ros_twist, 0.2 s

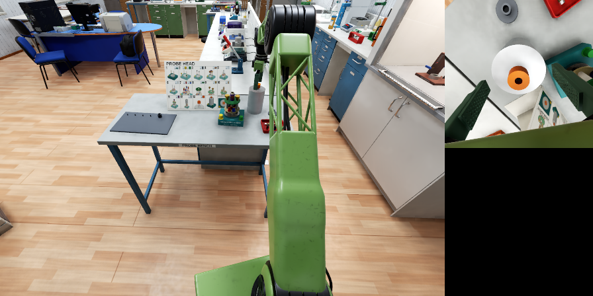R 1023 -270 187, 0 0 -100, -83 56 0, 104. Base. Camera 20 176 679, 71 -16 -69, -22 -97 0

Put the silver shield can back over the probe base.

twist: {linear: {x: -0.001, y: -0.003, z: -0.022}, angular: {x: 0.00, y: 0.00, z: 0.00}}
gripper: {position: 0.104}
cmd_vel: {linear: {x: 0.000, y: 0.000}, angular: {z: 0.00}}
